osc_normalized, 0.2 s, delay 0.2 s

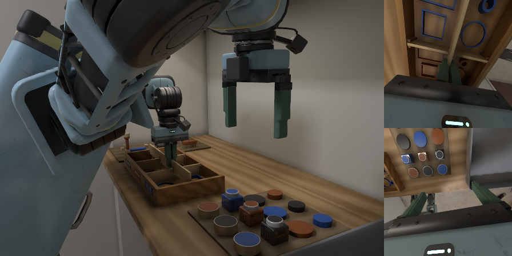R 313 -389 261, 0 0 -100, 0 -100 0, 110. L 381 63 66, 0 0 -100, -99 12 0, 5. Base. Camera -34 -759 358, 51 84 -19, 85 -52 -4

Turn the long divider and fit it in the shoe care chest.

[0.000, 0.000, 0.000, 0.000, 0.000, 0.000, -1.00, 0.001, 0.000, -0.010, 0.000, 0.000, 0.000, 1.00, 0.000, 0.000, 0.000]
